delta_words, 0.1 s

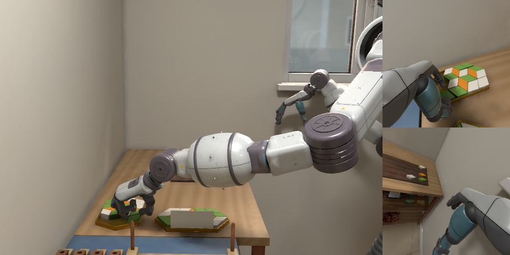R 501 380 2019, 0 100 1, -83 0 56, 119, tips 21 -14 152, 30 130 154, 6 130 155. L -175 535 1234, 1 93 37, 100 0 -2, 15, tips 24 -33 133, 26 -82 135, 9 -55 79. Base. Camera 1384, 0 20 98, 100 -1 0

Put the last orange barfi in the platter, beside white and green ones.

R right 0t500500500 L right 11 up 15 away 35 cw 2 open 4t500503500i499496500m500500507
